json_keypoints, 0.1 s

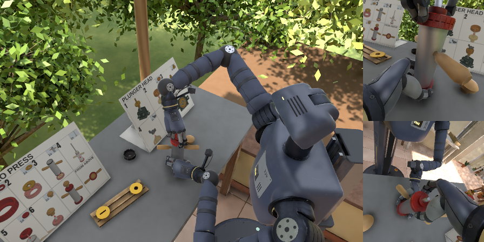R 416 -219 998, 0 -1 -100, -41 91 -1, 56, tips 13 11 124, 24 82 125, 7 82 125, -10 43 56, -22 42 51. L 411 -225 839, 17 -75 -64, -98 -5 -21, 65, tips 18 -14 124, 21 -98 125, 2 -89 130, -10 -40 66, -22 -39 59. Base. Camera 384 550 1858, 2 -71 -70, -100 -6 3
{"right": {"points": [416.2, -217.7, 1118.2, 432.0, -253.5, 998.5, 400.8, -183.7, 997.9], "thumb": [13.2, 10.7, 124.5], "index": [24.0, 82.2, 125.3], "middle": [6.5, 82.1, 124.9], "ring": [-10.4, 43.3, 55.6], "little": [-22.1, 41.9, 51.1]}, "left": {"points": [390.4, -134.3, 915.3, 369.6, -226.6, 830.1, 452.4, -222.5, 847.6], "thumb": [18.1, -14.1, 124.5], "index": [21.5, -98.4, 125.3], "middle": [1.9, -89.1, 130.3], "ring": [-9.9, -40.4, 65.6], "little": [-21.6, -39.3, 59.3]}, "base": [0.0, 0.0, 0.000]}

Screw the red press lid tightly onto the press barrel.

{"right": {"points": [416.5, -218.3, 1115.0, 429.0, -246.9, 995.2, 404.4, -190.5, 994.9], "thumb": [22.4, 52.7, 113.5], "index": [22.1, 61.7, 121.5], "middle": [5.6, 61.2, 120.0], "ring": [-10.7, 43.7, 55.4], "little": [-21.7, 41.8, 51.1]}, "left": {"points": [391.4, -133.8, 913.7, 378.2, -226.0, 830.5, 446.4, -222.0, 844.4], "thumb": [17.6, -28.1, 123.1], "index": [21.5, -98.3, 125.3], "middle": [1.4, -75.1, 128.9], "ring": [-9.9, -40.2, 66.8], "little": [-21.4, -39.3, 59.3]}, "base": [0.2, 0.1, 0.000]}
